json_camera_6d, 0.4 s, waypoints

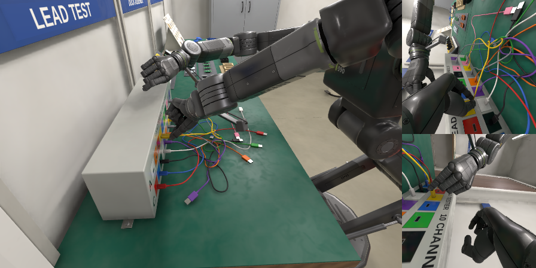R -173 -128 611, -82 57 -6, 20 20 -96, 6, tips 17 31 106, 18 62 108, 6 43 74, -10 40 66, -21 39 59. L -80 -1 598, -62 66 43, 3 57 -82, 0, tips 17 -38 124, 17 -52 126, 7 -45 63, -10 -43 56, -22 -42 51. Base. Camera 431, -2 -83 -56
{"right": {"position": [-0.173, -0.128, 0.611], "rotation": [0.534, 0.798, 0.277, 0.204, 0.197, -0.959], "gripper": 0.006, "thumb": [0.017, 0.031, 0.106], "index": [0.018, 0.062, 0.108], "middle": [0.006, 0.043, 0.074], "ring": [-0.010, 0.040, 0.066], "little": [-0.021, 0.039, 0.059]}, "left": {"position": [-0.080, -0.001, 0.598], "rotation": [0.783, 0.500, 0.371, 0.030, 0.565, -0.824], "gripper": 0.000, "thumb": [0.017, -0.038, 0.124], "index": [0.017, -0.052, 0.126], "middle": [0.007, -0.045, 0.063], "ring": [-0.010, -0.043, 0.056], "little": [-0.022, -0.042, 0.051]}, "base": [0.000, 0.000, 0.000]}

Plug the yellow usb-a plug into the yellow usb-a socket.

{"right": {"position": [-0.173, -0.128, 0.612], "rotation": [0.536, 0.798, 0.277, 0.203, 0.197, -0.959], "gripper": 0.006, "thumb": [0.017, 0.031, 0.107], "index": [0.018, 0.062, 0.108], "middle": [0.006, 0.043, 0.073], "ring": [-0.010, 0.040, 0.066], "little": [-0.021, 0.039, 0.059]}, "left": {"position": [-0.089, 0.001, 0.597], "rotation": [0.777, 0.504, 0.376, 0.033, 0.563, -0.826], "gripper": 0.000, "thumb": [0.017, -0.058, 0.116], "index": [0.020, -0.031, 0.116], "middle": [0.007, -0.045, 0.063], "ring": [-0.011, -0.042, 0.056], "little": [-0.021, -0.041, 0.051]}, "base": [0.000, 0.000, 0.000]}
